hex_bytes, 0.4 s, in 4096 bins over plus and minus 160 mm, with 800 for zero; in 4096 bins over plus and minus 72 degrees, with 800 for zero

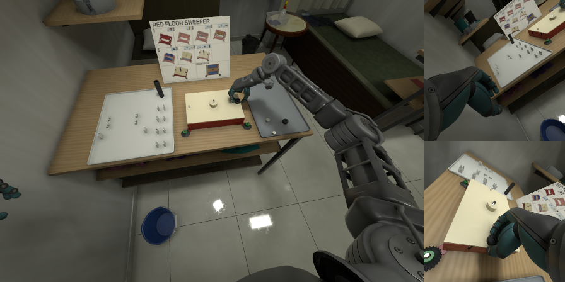R 133 529 525, 0 100 -1, -97 0 23, 29, tips 15 25 124, 24 69 125, 6 68 125, -10 40 66. L -491 365 26, -1 100 1, 13 1 -99, 28, tips 15 -25 125, 24 -69 126, 7 -69 126, -10 -40 66. Base. Head -25 61. Camera 1445, 0 88 48, 100 0 0

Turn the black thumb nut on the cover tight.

7FF7FF801801809685C5D7F67FD8028007CD800800811803800800800800800800800800800B39800800800800800800800800800800800800800800800800800
